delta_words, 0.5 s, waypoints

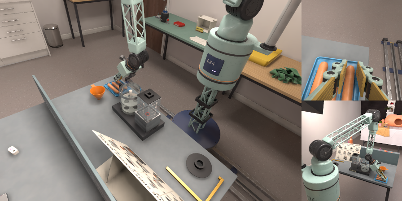R -183 717 1001, -44 77 46, 72 0 70, 25. Camera 767, 5 68 74, 100 -7 0

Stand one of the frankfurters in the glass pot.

R left 3 down 13 tipaway 0
